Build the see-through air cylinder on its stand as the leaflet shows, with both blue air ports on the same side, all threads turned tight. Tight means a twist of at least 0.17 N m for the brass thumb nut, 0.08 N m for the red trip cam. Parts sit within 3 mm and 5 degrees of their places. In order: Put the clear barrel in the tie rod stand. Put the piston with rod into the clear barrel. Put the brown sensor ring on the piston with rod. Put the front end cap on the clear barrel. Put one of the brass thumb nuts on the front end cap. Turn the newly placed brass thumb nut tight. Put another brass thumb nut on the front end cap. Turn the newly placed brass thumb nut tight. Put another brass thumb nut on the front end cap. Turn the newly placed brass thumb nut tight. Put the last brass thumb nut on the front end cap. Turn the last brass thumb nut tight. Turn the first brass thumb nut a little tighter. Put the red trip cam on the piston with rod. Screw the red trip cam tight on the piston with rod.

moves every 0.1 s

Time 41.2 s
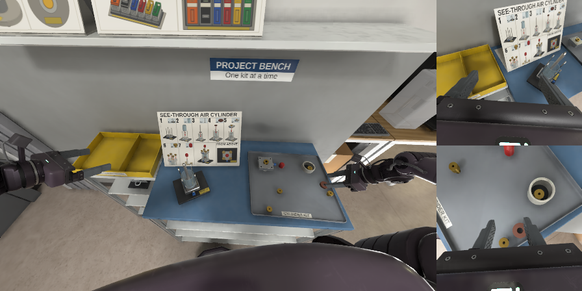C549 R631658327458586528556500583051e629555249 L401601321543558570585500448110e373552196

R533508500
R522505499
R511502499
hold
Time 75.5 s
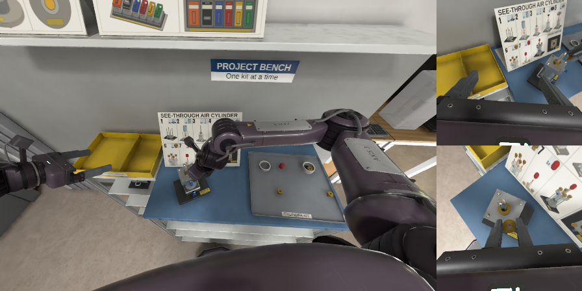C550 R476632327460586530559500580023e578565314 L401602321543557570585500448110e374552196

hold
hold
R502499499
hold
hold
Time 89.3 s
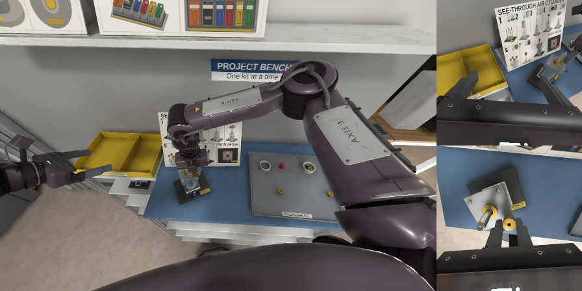C550 R477636326500600500600500506023e546539317 L402602321543557570585500448110e375552196

R502500500500551500500e498501500
R502500500501551500500e495499499
R503500500501551500500e498502500
R503500500500551500500e498502500
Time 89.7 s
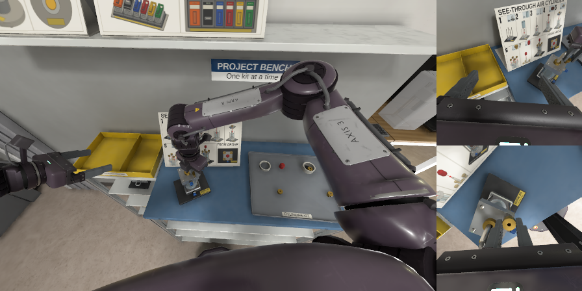C550 R477636326500600500575500434023e546540317 L402602321543557570585500448110e375552196

R503500500500551500500e498502500
R503500500500551500500e495499499
R503500500500551499500e495499499
R503500500500551499500e495499499
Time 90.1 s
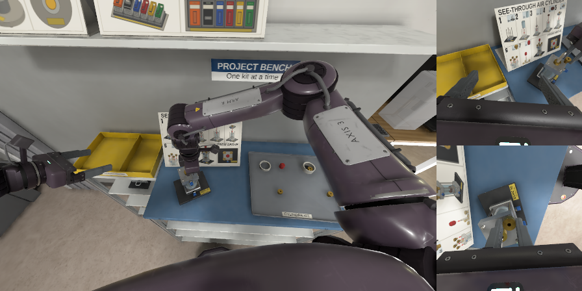C550 R477636326500600500507500400023e546540317 L402602321543557570585500448110e375552196

R503500499500551500500e498501500
R503500499500551500500e498501500
R503500499500547500510e498501500
R503500499500529500507
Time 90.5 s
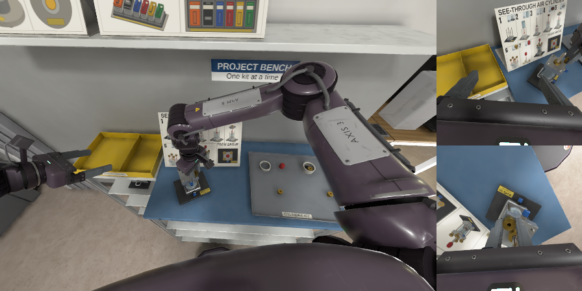C550 R477637326500600500437500423023e546540317 L402602321543557570585500448110e375552196

R503500499500510499500
hold
R501499498500496500500
R501499498500478500500
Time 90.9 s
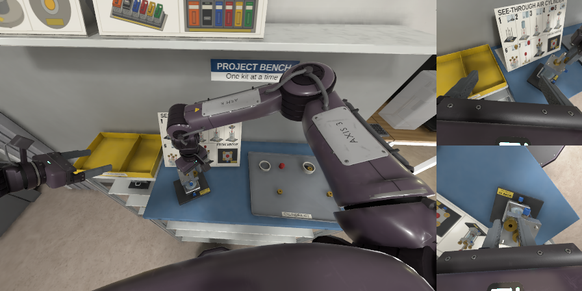C550 R477637326500600500431500427030e545540317 L401602321543557570585500448110e375552196

R501499499500459500500e494489497
R501499499500450500500
R501499499500449500500e493484495
R501499499500449500500
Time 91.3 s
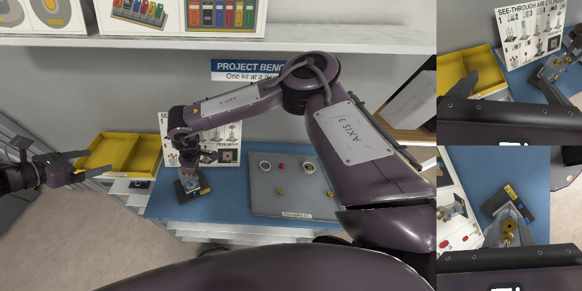C550 R477637326500600500494500400030e544534315 L401602321543557570585500448110e375552196

R501499499499449500500
R501500499499449500500e492486494
R501500500500449501500
R501499499500449501500
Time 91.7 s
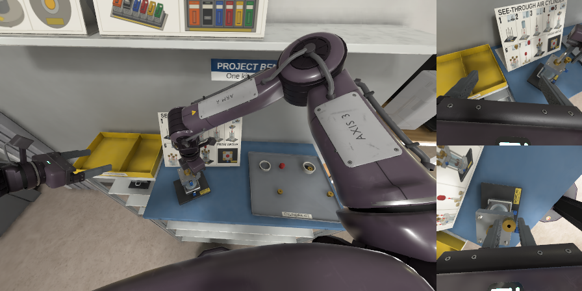C550 R477637326500600500566500425030e541528313 L401602321543557570585500448110e375552196

R502499499500449500500e489485492
R502499499500449500500
R501499499500450500500
R502499499500450500500e494494495
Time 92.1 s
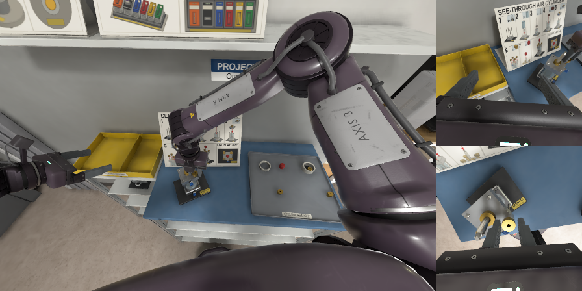C550 R477637326500600500600500493030e537522310 L401602321543557570585500448110e375552196

R502499499500449500500e498499499
R501500499500449501500e499501500
R501500500500449501500e498501500
R502499499500449500500e498501500
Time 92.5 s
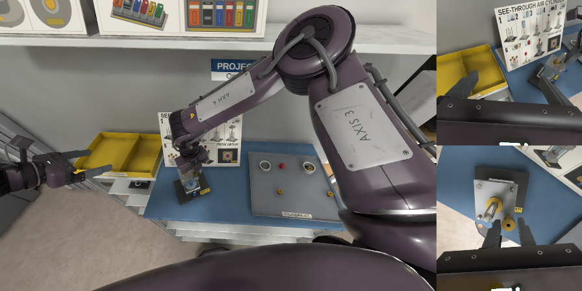C550 R477637326500600500576500565030e536521309 L401602321543557570585500448110e375552196

R501499499500449500500e497502500
R501499499500449500500e498501500
R501499499500449500500e498501500
R501499499500449500500e499501500
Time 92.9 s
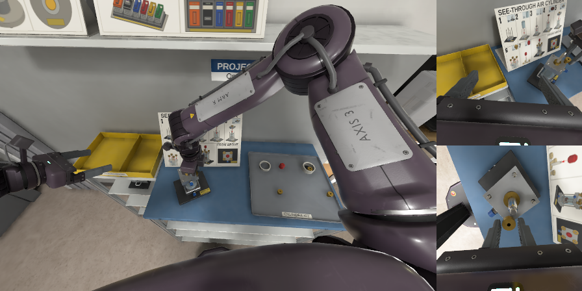C550 R477637326500600500508500600030e536521309 L401602321543557570585500448110e375552196

R502500499500449500500e498502500
R502499499500449500500e499501500
R501499499500449500470e497500499
R501499499500449500500e497500499
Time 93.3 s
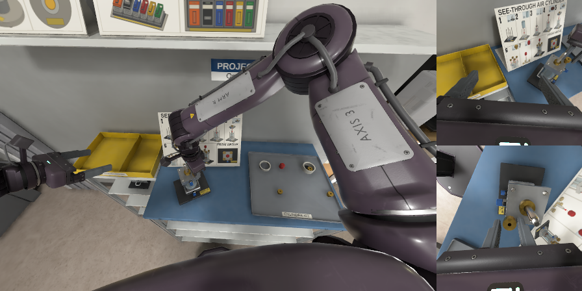C550 R477636326500600500435500576030e536520309 L401602321543557570585500448110e375552196

R501500499500453500500
R502500500500471500500
R502499499500490500500
hold
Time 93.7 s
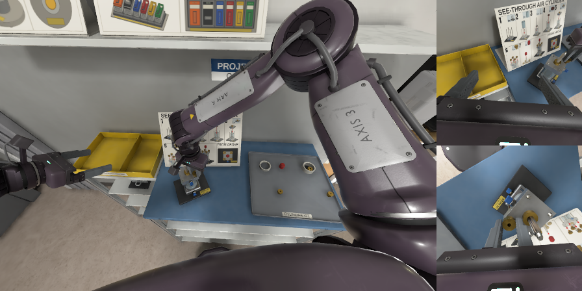C550 R477636326500600500408500540023e535519308 L402602321543557570585500448110e375552196

hold
hold
hold
R502499499500522500500
R502500499500544500500
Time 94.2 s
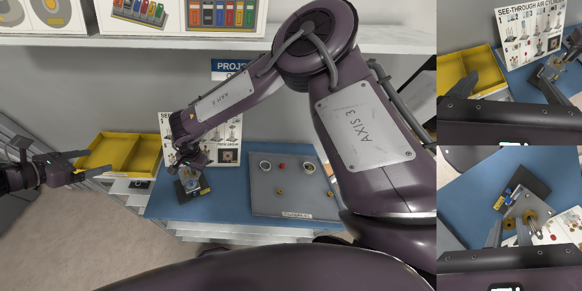C550 R477636326500600500414500552023e536520308 L402602321543557570585500448110e375552196

R502500499500550500500
R502500499500551500500
R502500499500551500500
R502500499500551500500
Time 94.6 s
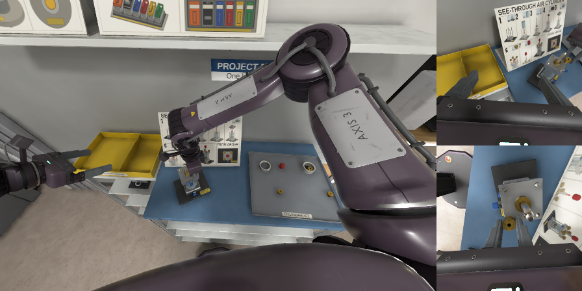C550 R477637326500600500475500597023e540527312 L402602321543557570585500448110e375552196

R502500499500551501500
R502500499500551501500
R502500499500551500500
R502500500500551500500e501514504
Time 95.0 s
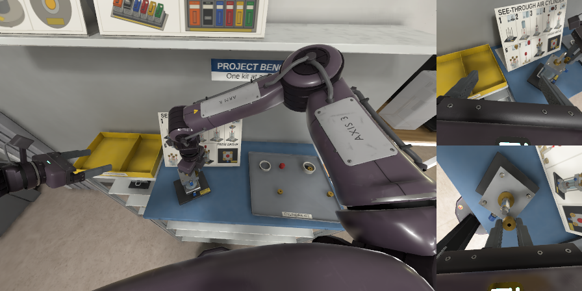C550 R477637326500600500551500586023e544534315 L402602321543557570585500448110e375552196

R502500500500551500500
R502500500500551500500
R502500500500551500500
R502500500500551500500e497503500
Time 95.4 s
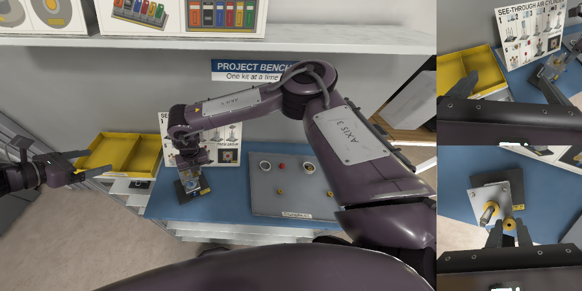C550 R477637326500600500597500526023e546540317 L402602321543557570585500448110e375552196

R502500500501551500500
R502500500501551500500e496499499
R502500500500551500500
R503500500500551500500e498501500
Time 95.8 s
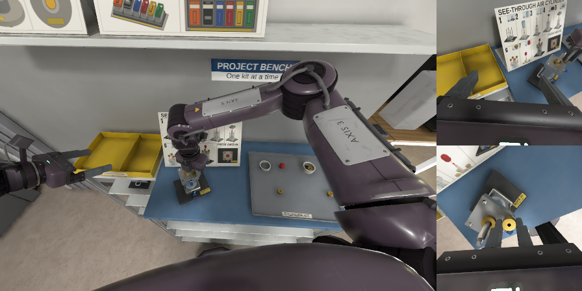C550 R477636326500600500587500450023e546540317 L402602321543557570585500448110e375552196

R503500500500551500500e498501500
R503500500500551499500e496498499
R503500500500551499500e495499499
R503500500500551499500e495498499
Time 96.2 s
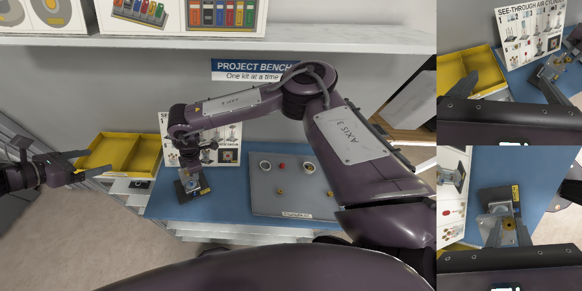C550 R477637326500600500527500404023e546540317 L402602321543557570585500448110e375552196

R503500500500551500500
R503500499500551500500e498501500
R503500499500551499500e495498499
R503500499500547499510e496497499
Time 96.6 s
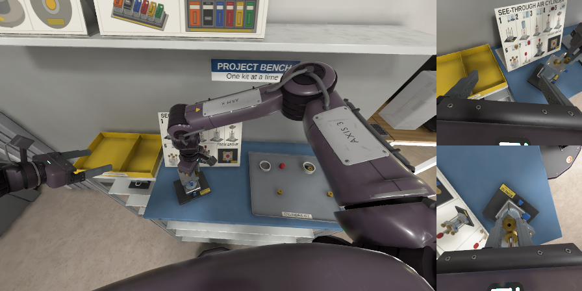C550 R477637326500600500451500413023e546540317 L402602321543557570585500448110e375552196

R503500499500529500507
R503500499500510500500
hold
R500499498500496500500
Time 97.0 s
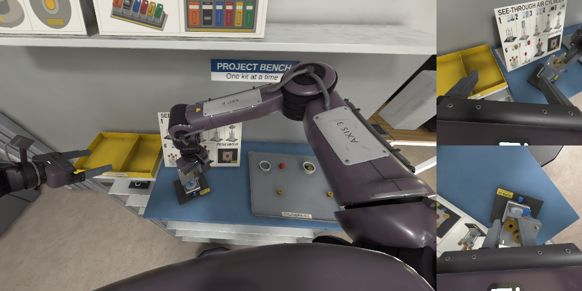C550 R477637326500600500430500429030e546540317 L402602321543557570585500448110e374552196

R500499498500478500500e493491497
R500499499500459500500
R501499499501450500500
R502499499500449500500e492485495
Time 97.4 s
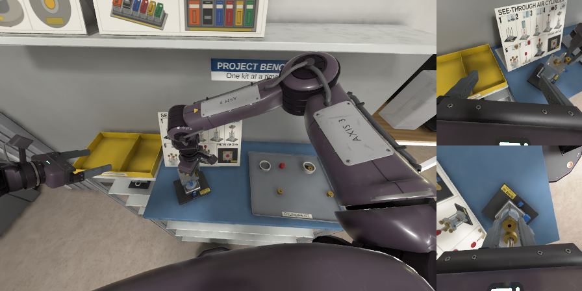C550 R477637326500600500475500403030e544535316 L401602321543557570585500448110e375552196

R502499499500449500500
R501499500500449500500
R501500499500449500500e490487494
R501499499500449500500
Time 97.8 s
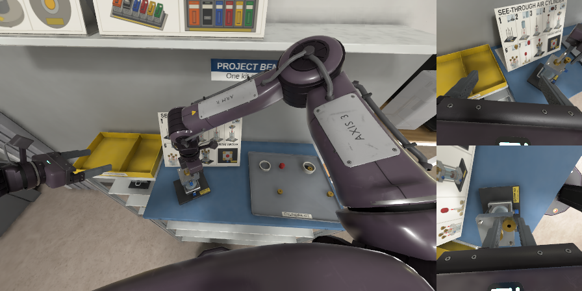C550 R477637326500600500550500414030e541529313 L401602321543557570585500448110e375552196

R502499499500449500500e490485492
R502499499500450501500
R501499499500450501500
R501499499500449500500e493493495
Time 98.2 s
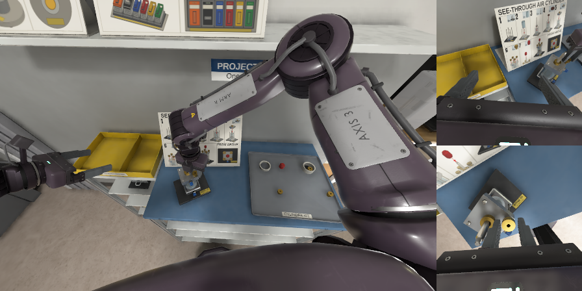C550 R477637326500600500596500474030e538522310 L401602321543557570585500448110e375552196

R501499500500449500500
R502500500500449500500e496498498
R501500499500449500500e500504502
R501499499500449500500e500505502
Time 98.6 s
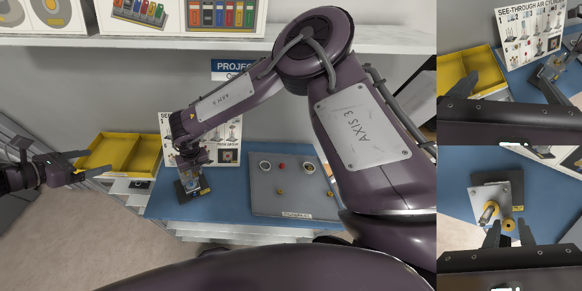C550 R477637326500600500587500549030e536521309 L401602321543557570585500448110e375552196

R502499499500449500500e498500499
R501499499500449500500e497500499
R501499499500449500500e498502501
R501499499500449500500e496500499
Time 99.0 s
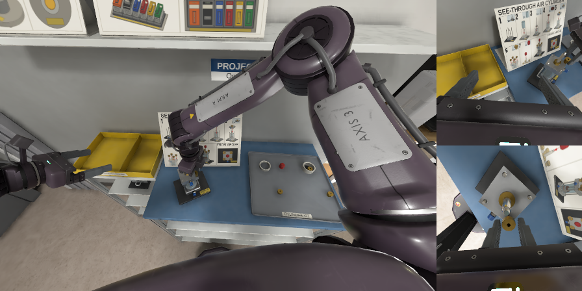C550 R477637326500600500527500596030e536521309 L401602321543557570585500448110e375552196

R501500499499449500500e498500499
R502500499499449500500e499503501
R502499499500450500500e500502501
R501499499500449500470e498501500
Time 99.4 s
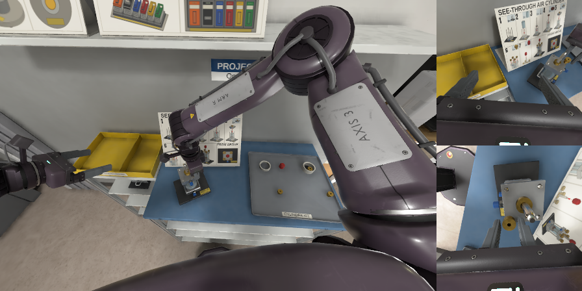C550 R477637326500600500452500588030e536521309 L401602321543557570585500448110e375552196

R501499499500449500500e498501500
R501499499500453500500
R502500499500471500500e497498498
R502500498500490500500
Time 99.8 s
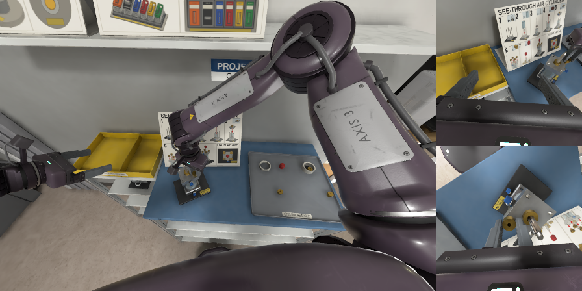C550 R477637326500600500409500541023e536520308 L402602321543557570585500448110e375552196

hold
hold
hold
hold
R502500498500522500500
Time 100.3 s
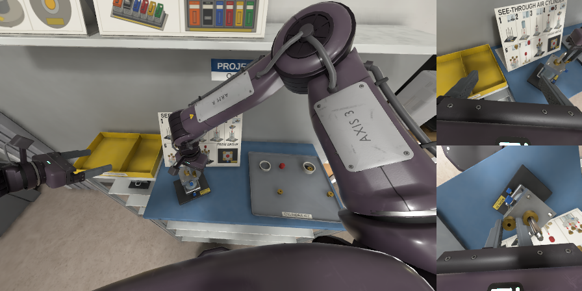C550 R477637326500600500408500540023e536520308 L402602321543557570585500448110e375552196

R502500498500543500500
R502500498500551500500
R502500499500552501500
R502500499500552501500
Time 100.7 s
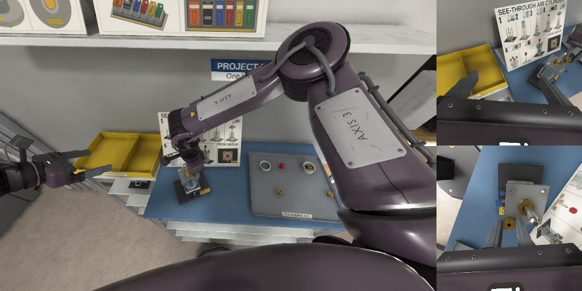C550 R477637326500600500456500590023e540526312 L402602321543557570585500448110e375552196

R501500499500552500500
R501500499500552500500
R501500499500552500500
R501500499500551500500
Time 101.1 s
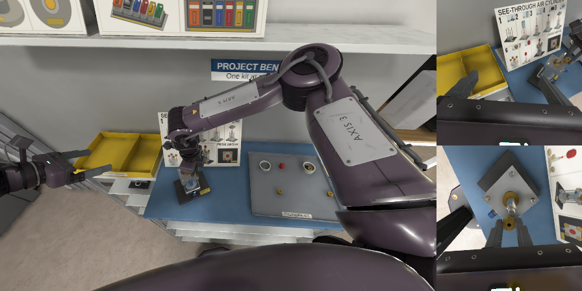C550 R477637326501600500533500594023e543533315 L401602321543557570585500448110e375552196

R501500500501551501500e503514504
R501500500501551500500
R502500500500551500500
R502500500500551500500e500506501
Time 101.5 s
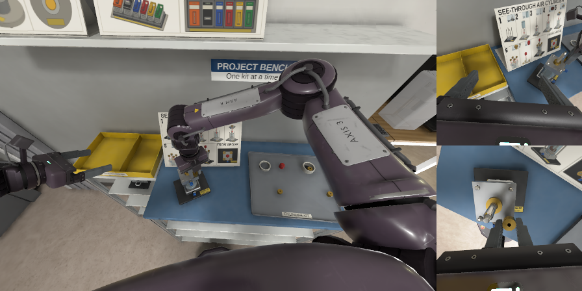C550 R477637326500600500590500544023e545540317 L401602321543557570585500448110e375552196

R502500500501551500500
R502500500501551500500e498502500
R502500500500551500500e496498499
R502500500500551500500e496498499
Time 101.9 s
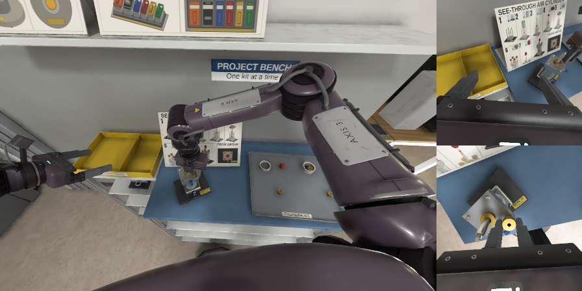C550 R477637326500600500595500468023e546540317 L402602321543557570585500448110e375552196

R503500500500551500500e498502500
R503500500500551500500e498501500
R503500500501551500500e498501500
R503500500501551499500e498501500
